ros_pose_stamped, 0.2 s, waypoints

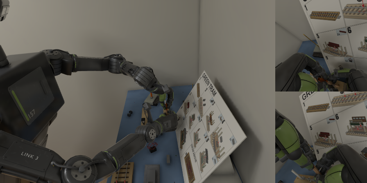R 530 245 80, -13 92 -38, 99 14 0, 2, tips 15 37 124, 24 54 125, 6 54 124, -10 43 56, -22 42 51. L 527 246 126, -4 2 -100, -66 -75 1, 1, tips 15 -39 124, 24 -55 125, 6 -55 125, -10 -42 60, -21 -40 55. Base. Camera 571 -480 635, -20 85 -49, 98 14 -14
right_pose: {position: {x: 0.5297, y: 0.2449, z: 0.0803}, orientation: {x: -0.545, y: -0.626, z: -0.365, w: 0.422}}
right_gripper: {position: 0.0020}
right_thumb: {thumb_x: 0.0152, thumb_y: 0.0371, thumb_z: 0.1244}
right_index: {index_x: 0.0242, index_y: 0.0542, index_z: 0.1250}
right_middle: {middle_x: 0.0058, middle_y: 0.0541, middle_z: 0.1244}
right_ring: {ring_x: -0.0103, ring_y: 0.0428, ring_z: 0.0557}
right_little: {little_x: -0.0218, little_y: 0.0416, little_z: 0.0513}
left_pose: {position: {x: 0.5270, y: 0.2462, z: 0.1261}, orientation: {x: -0.934, y: 0.356, z: 0.020, w: 0.004}}
left_gripper: {position: 0.0008}
left_thumb: {thumb_x: 0.0152, thumb_y: -0.0391, thumb_z: 0.1238}
left_index: {index_x: 0.0237, index_y: -0.0551, index_z: 0.1246}
left_middle: {middle_x: 0.0063, middle_y: -0.0548, middle_z: 0.1252}
left_ring: {ring_x: -0.0099, ring_y: -0.0415, ring_z: 0.0603}
left_little: {little_x: -0.0211, little_y: -0.0404, little_z: 0.0547}
base: {forward: 0.0000, left: 0.0000, turn_left: 0.000}

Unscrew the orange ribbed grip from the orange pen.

right_pose: {position: {x: 0.5291, y: 0.2456, z: 0.0804}, orientation: {x: -0.545, y: -0.626, z: -0.365, w: 0.422}}
right_gripper: {position: 0.0000}
right_thumb: {thumb_x: 0.0161, thumb_y: 0.0548, thumb_z: 0.1177}
right_index: {index_x: 0.0222, index_y: 0.0472, index_z: 0.1220}
right_middle: {middle_x: 0.0058, middle_y: 0.0441, middle_z: 0.1204}
right_ring: {ring_x: -0.0106, ring_y: 0.0423, ring_z: 0.0558}
right_little: {little_x: -0.0213, little_y: 0.0411, little_z: 0.0517}
left_pose: {position: {x: 0.5266, y: 0.2459, z: 0.1267}, orientation: {x: -0.968, y: 0.252, z: 0.022, w: 0.007}}
left_gripper: {position: 0.0000}
left_thumb: {thumb_x: 0.0150, thumb_y: -0.0415, thumb_z: 0.1231}
left_index: {index_x: 0.0234, index_y: -0.0540, index_z: 0.1241}
left_middle: {middle_x: 0.0060, middle_y: -0.0524, middle_z: 0.1242}
left_ring: {ring_x: -0.0100, ring_y: -0.0413, ring_z: 0.0594}
left_little: {little_x: -0.0212, little_y: -0.0403, little_z: 0.0540}
